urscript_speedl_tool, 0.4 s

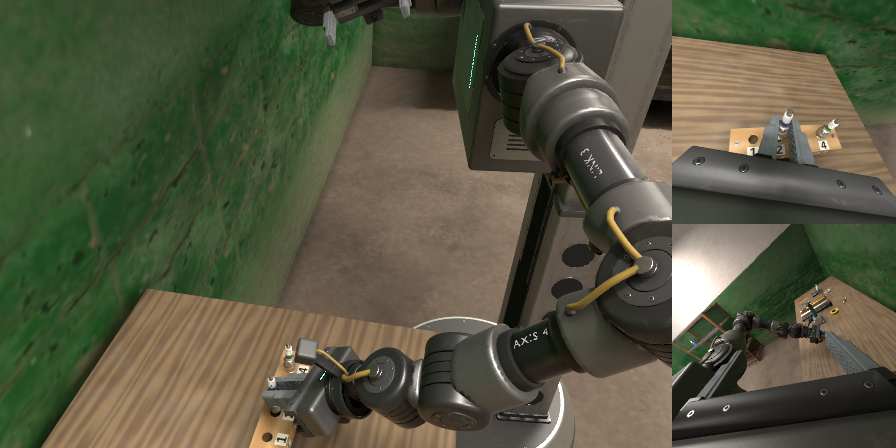R 46 286 875, -3 18 -98, -92 39 10, 110. L -82 664 486, -73 56 39, 46 -2 89, 15. Base. Camera 1527, 0 61 79, 100 0 0

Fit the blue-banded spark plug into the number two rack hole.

speedl(in_tool([0.000, 0.000, 0.000, 0.00, 0.00, 0.00]), a=5) # right
rq_move(0) # right
speedl(in_tool([-0.012, -0.001, 0.008, -0.02, 0.00, 0.00]), a=5) # left
rq_move(255) # left
set_base([0.000, 0.000, 0.000])
